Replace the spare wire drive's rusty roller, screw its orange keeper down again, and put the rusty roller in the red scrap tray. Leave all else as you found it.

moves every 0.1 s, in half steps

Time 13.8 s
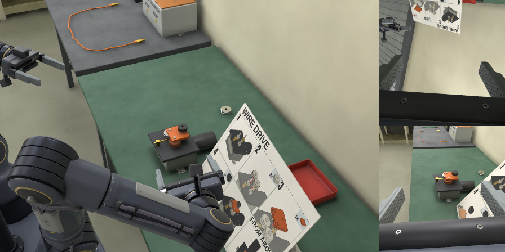C540 R498676426477524594596487526110e443624372 L401674514592518466531518593110e330624468

hold
R500494500 L500494500
R500482500e500482500 L500482500e500482500
R499466498e500464500 L499466498e500464500
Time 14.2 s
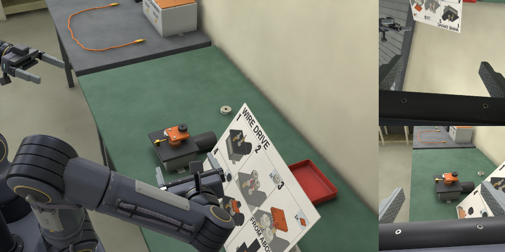C540 R498675426477524594596487526110e443623372 L401672514592518466531518593110e330623468

R499452498e497456500 L497452500e499456498
R497448500e493458498 L497448500e498458494
R497450500e496458498 L499450498e499458496
R500456500e500458500 L500456500e500456500
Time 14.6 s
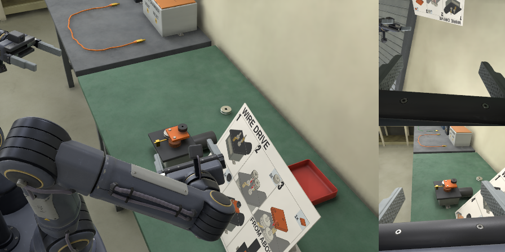C540 R498664426477524594596487526110e442614371 L400662514592518466531518593110e329614467

R500458500e502458499 L500458500e501458502
R500458500e500458500 L500460500e500458500
R499462498e504458502 L499464498e500458503
R499476498e509462506 L499476498e503462508
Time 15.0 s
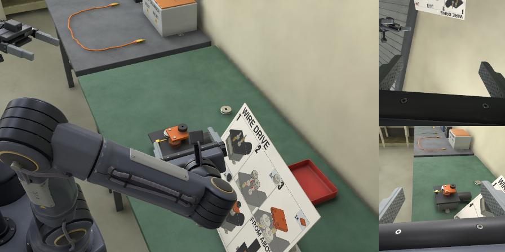C540 R498655426477524594596487526110e442605372 L401652514592518466531518593110e329605467

hold
hold
hold
hold
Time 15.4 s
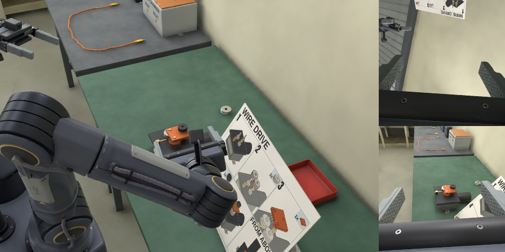C540 R498655426477524594596487526110e443602372 L401652514592518466531518593110e330602468

hold
B500500498
B502502492
B504505482
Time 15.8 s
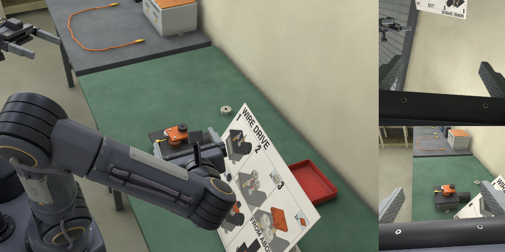C540 R498654424479524595596487525110e443602372 L402652514592518464533518593110e330602469

B506508471
B507510461
L498500501 B509512451
B512514443
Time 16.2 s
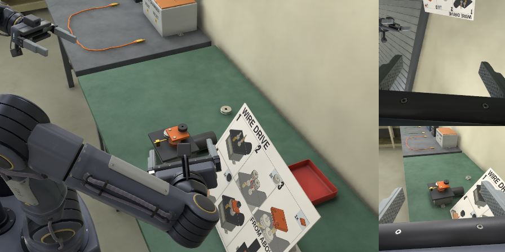C540 R496654415491524597598487512110e436602371 L413652517586518453544518588110e335602480

B513515437
B514517430
B516519424
B517519421
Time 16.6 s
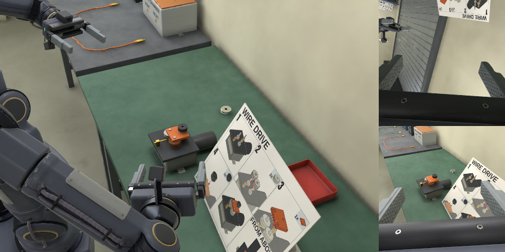C540 R492654402512524596599487491110e424602371 L432652518574518436562518577110e348602498

B517519420
B517520419
B516519423
B515518425
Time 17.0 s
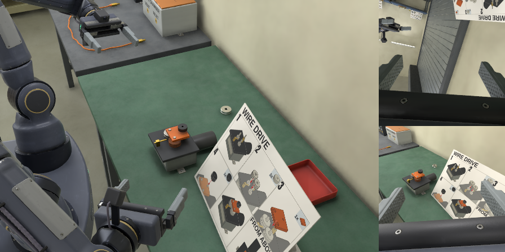C540 R484654388534524591594487468110e410602374 L453652516557518420578518560110e367602516

B514517430
B514516433
B512514443
B510512451
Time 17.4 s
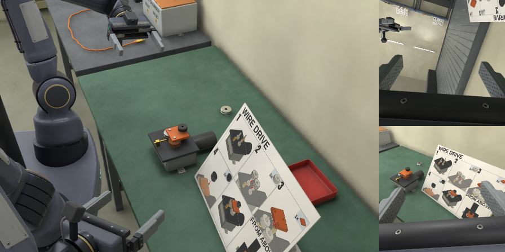C540 R476654379549524584587487452110e400602379 L468652510543518411587518545110e385602526

B508510459
B506508469
B504505479
B502502490
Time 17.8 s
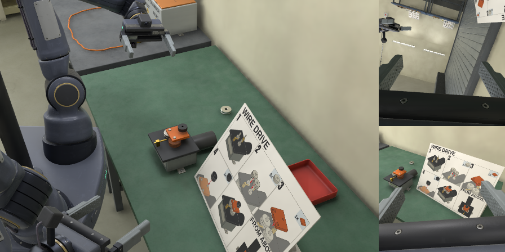C540 R471654375557524578582487444110e395602382 L476652506534518408591518537110e395602530

hold
hold
hold
hold
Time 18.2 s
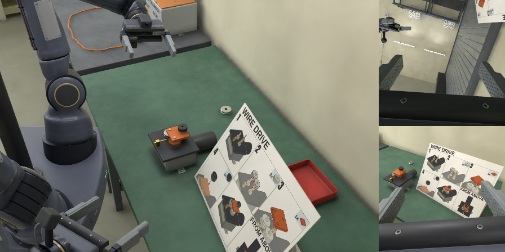C540 R471654374558524578582487444110e395602382 L476652505533518407591518536110e396602530

R503508510496496505500 L501508502507502502500
R504516522491490512500 L502518503515504504500
R508524534483484518500 L504528505524506505500
R511532542480480523460 L505534506532508506462
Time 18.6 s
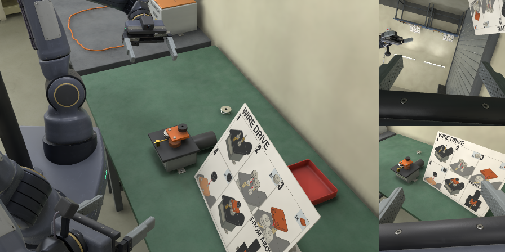C540 R472659380548536580587491452110e394602382 L476657506529531410592516535110e396602531

R513540550470476527460 L509540516540508507500
R516546555460476527460 L516544525548508507500
R522546556448474524500 L523546538558508504500
R528544554442476519500 L531542549563506501500
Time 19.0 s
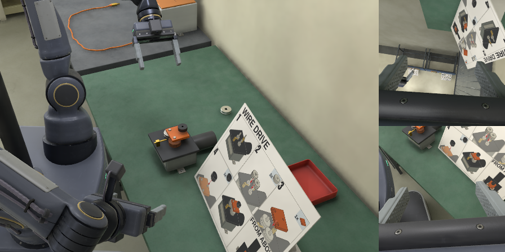C540 R476667390526563573595496469096e395603380 L480665511523560423594509534097e398602532

R539536556437478509460 L543532561565502497500
R550524560436480498463 L553522571566502491500
R559510569440484487500 L563512578568502487500
R559500576451486481500 L569504579565502484500
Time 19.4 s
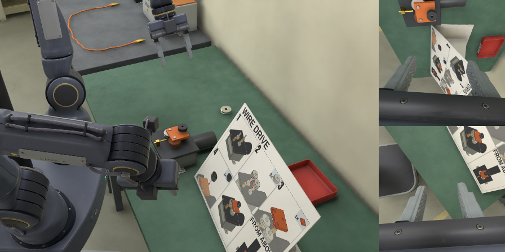C540 R488673406518591536598484489044e400603378 L493671528527590465594484530072e402602533

R552498591463488477500 L573504578562504486500
R548500604470488477500 L577512577559504489500
R536506613480490483500 L574532572551506495500
R524512616486492488500 L569552569541508502500
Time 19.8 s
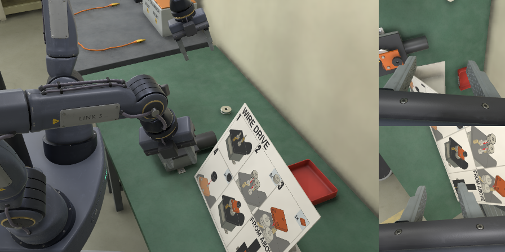C540 R498674429529594519595470502044e413603378 L510675544531595501594469516072e412603536

R512524616491496494500 L565566567530508507500
R504534612496500501500 L562568563520508507500
R497544610498502507500 L564558559512506503500
R491550609497504512500 L565542554509504498500
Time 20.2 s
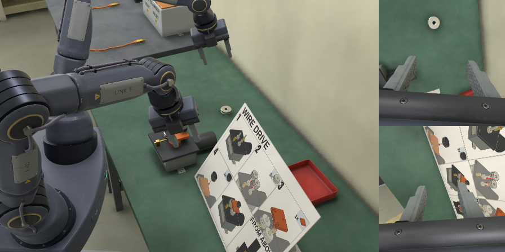C540 R499682453527595515596473504044e430603387 L525688557528595512595471507072e432608540

R489554606494506515500 L552524543506502495500
R489556606493508518500 L539514533504500495500
R490554604492510519500 L526508521502500496500
R493554605492512519500 L516504511
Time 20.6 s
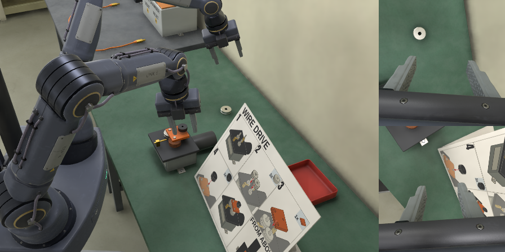C540 R497695477514599507599486498044e448608407 L533692564531594514595468505072e441612543

R496548605492512516500 L506500505
R496544605494510515500
R493540605494508512500
R490536597497506510500e531562592
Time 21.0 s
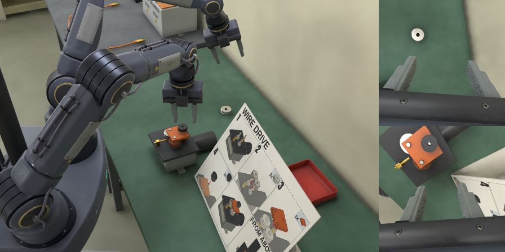C540 R497703497504600501600496492044e458620431 L534692565531594515595468505072e442612543

R489528578499504506500e521552569
R491520554498504504500
R492512536500502503500
R494508522
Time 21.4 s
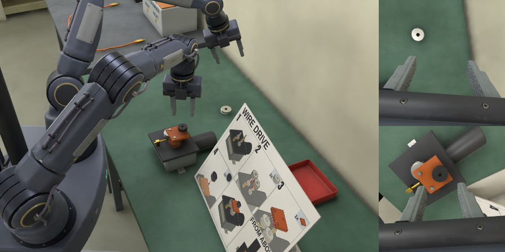C540 R495709511500600500599500489044e461629443 L534692565531594515595468505072e441612543

hold
R498498501
hold
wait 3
R498498497 L496498495
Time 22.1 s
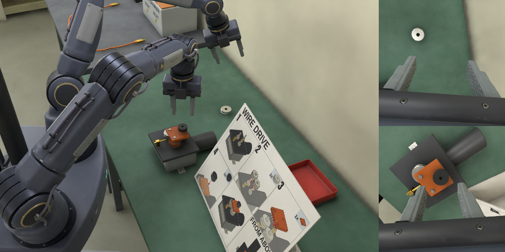C540 R495709512500600500599500490044e461629444 L534692564531594515595468505072e442612543

R496498495 L496496495
hold
L496496498
hold
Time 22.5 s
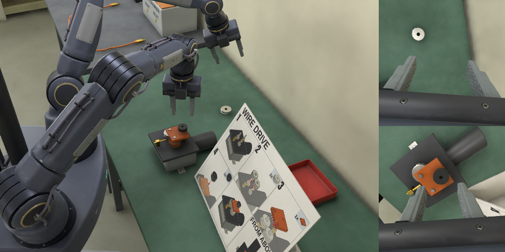C540 R495709512500600500599500490044e461629444 L534691564531594515595468505072e441612543

hold
R496518498500500500496
R496538498
R496546498
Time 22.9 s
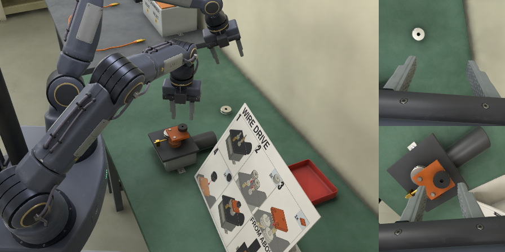C540 R495713512500600500599500489044e462630445 L533691564531594515595468505072e441612543

R497542500
R498540497
R498536497
R498530497
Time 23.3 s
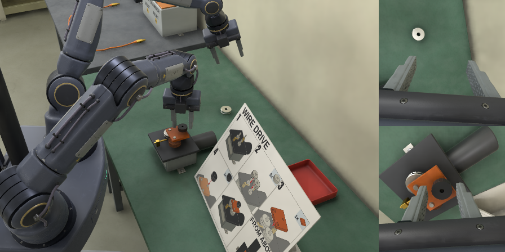C540 R494723512500600500599500490040e463633446 L533691564531594515595468505072e441612543

R499522498
R499510498
hold
hold
R496500498
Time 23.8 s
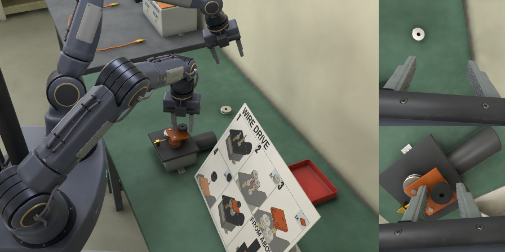C540 R495725512500600500599500489040e464634447 L533691564531594515595468505072e441612543

R496500498501500502460
hold
R499500498500500500500
hold
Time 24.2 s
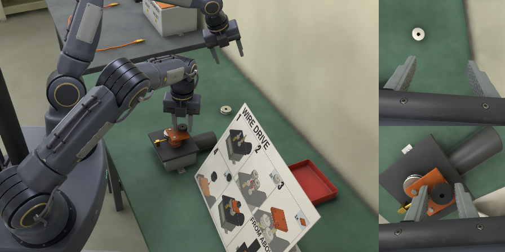C540 R494725512500600500599500489030e464635447 L533691564531594515595468505072e441612543

hold
hold
R499498498500492500500
R499498498500456500500
